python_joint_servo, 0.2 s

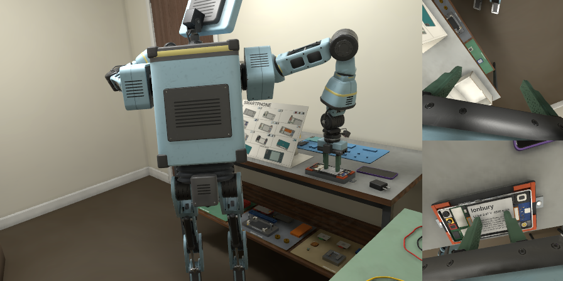R joints 56 123 -125 126 -133 18 72, -25 -531 39, 1 0 -100, -72 -70 0, 42. L joints 101 37 -66 111 -82 112 -104, 401 165 363, 0 0 -100, 0 100 0, 110. Torso joints 501. Base. Camera -1405 -126 613, 96 7 -29, 4 -100 -9
right.servo_j([0.986, 2.142, -2.187, 2.196, -2.329, 0.317, 1.254])
right.gripper.move(0.042)
left.servo_j([1.761, 0.645, -1.154, 1.936, -1.423, 1.954, -1.823])
left.gripper.move(0.110)
torso.move(0.501)
base.move(0.000, 0.000, 0.000)

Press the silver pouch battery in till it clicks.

right.servo_j([0.956, 2.152, -2.160, 2.207, -2.306, 0.303, 1.239])
left.servo_j([1.762, 0.646, -1.153, 1.937, -1.422, 1.954, -1.822])
